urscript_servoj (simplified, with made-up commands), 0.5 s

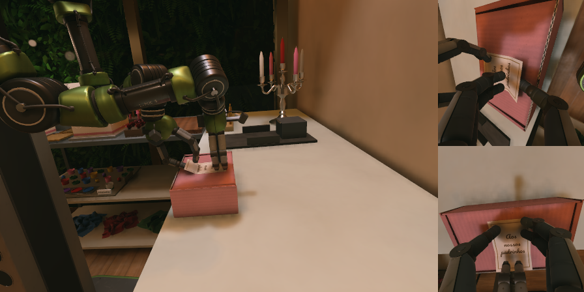R joints -18 21 78 39 -89 103, 569 12 92, 4 1 -100, 13 -99 0, 33, tips 0 -26 146, 12 24 147, -12 23 147. L joints -34 4 103 3 -110 42, 484 4 99, 57 7 -82, -81 -10 -58, 21, tips 0 20 146, 12 -18 146, -12 -18 147. Torso joints 740. Base. Camera 671 -584 331, -16 94 -31, 99 14 -8
right: servoj([-0.3189, 0.3700, 1.3695, 0.6804, -1.5538, 1.7959])
right: rq_move(189)
right: set_thumb([0.000, -0.026, 0.146])
right: set_index([0.012, 0.024, 0.147])
right: set_middle([-0.012, 0.023, 0.147])
left: servoj([-0.5957, 0.0621, 1.8011, 0.0600, -1.9222, 0.7383])
left: rq_move(213)
left: set_thumb([0.000, 0.020, 0.146])
left: set_index([0.012, -0.018, 0.146])
left: set_middle([-0.012, -0.018, 0.147])
set_torso([0.740])
set_base([0.000, 0.000, 0.0000])

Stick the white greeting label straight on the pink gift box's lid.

right: servoj([-0.3170, 0.3706, 1.3457, 0.6803, -1.5353, 1.7789])
right: rq_move(180)
right: set_thumb([0.000, -0.030, 0.146])
right: set_middle([-0.012, 0.026, 0.148])
left: servoj([-0.6598, -0.0028, 1.8854, 0.0306, -1.9067, 0.7932])
left: rq_move(207)
left: set_thumb([0.000, 0.021, 0.146])
left: set_index([0.012, -0.019, 0.147])
left: set_middle([-0.012, -0.020, 0.147])
set_base([0.000, 0.000, 0.0001])
